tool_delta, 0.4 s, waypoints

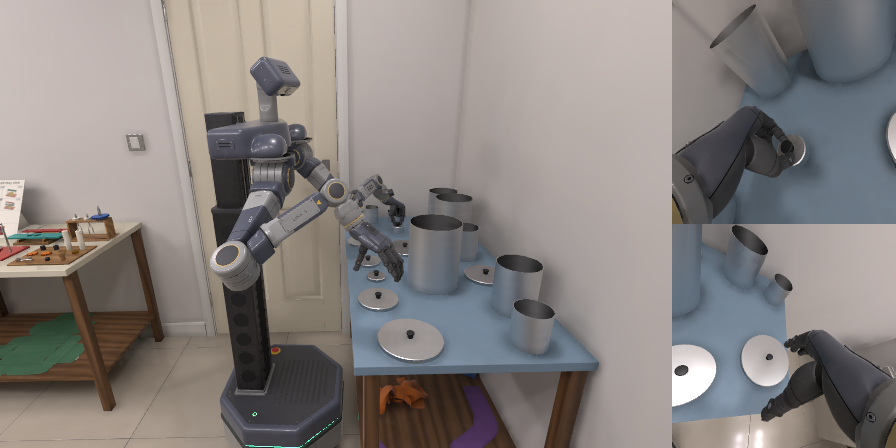R 99 434 858, 0 100 0, 92 0 -40, 96, tips 15 -12 123, 21 106 124, 4 106 125, -13 107 122, -28 104 102. L 284 572 1632, 5 100 -9, -91 1 -42, 5, tips 15 -33 124, 15 -62 125, 7 -44 63, -10 -42 56, -22 -41 51. Base. Camera 1378, -1 33 94, 100 3 0

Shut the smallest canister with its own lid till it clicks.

R501500500t500500500 L500502502500499500507t500505500i500495500m500500500r500500500l501500500 B500500500
